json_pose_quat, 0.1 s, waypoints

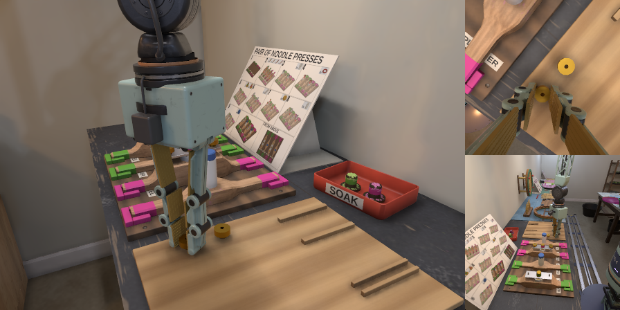R 510 -263 23, 0 0 -100, 53 -85 0, 25. Camera 398 -697 329, 38 85 -37, 90 -42 -3
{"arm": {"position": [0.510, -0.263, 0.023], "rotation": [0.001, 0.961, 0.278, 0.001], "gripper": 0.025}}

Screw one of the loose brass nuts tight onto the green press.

{"arm": {"position": [0.509, -0.241, 0.073], "rotation": [0.000, 0.930, 0.367, 0.000], "gripper": 0.016}}
